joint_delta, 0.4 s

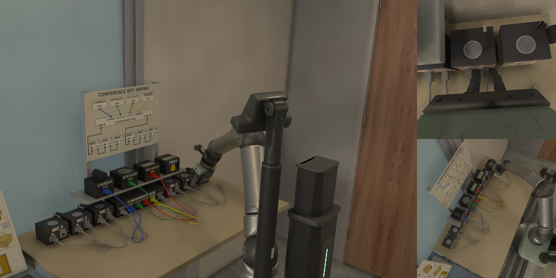R joints 45 32 15 87 15 37 -44, 617 -323 35, 51 0 -86, 0 -100 0, 26. Torso joints 213. Base. Camera -650 1101 806, 62 -73 -28, -76 -65 4

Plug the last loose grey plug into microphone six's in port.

R511464485539505493521500 B500500500
